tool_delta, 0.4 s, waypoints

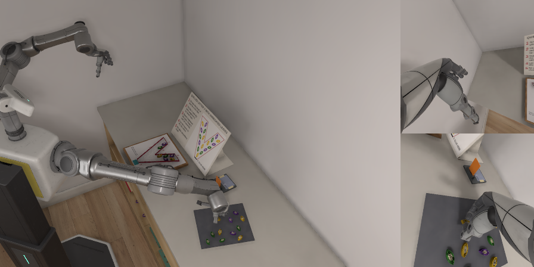R 104 1514 1019, -7 98 -19, 37 20 91, 0, tips 18 39 122, 19 64 124, 7 47 74, -11 45 66. L -490 1054 1630, 0 100 0, -29 0 -96, 104, tips 9 10 133, 25 -112 135, 6 -113 135, -11 -113 131. Base. Camera 1547, 1 68 73, 100 -1 0

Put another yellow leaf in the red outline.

R616588463496493463499t501504499i501496498m500500500r500500500 L500500500500500500500 B500500500
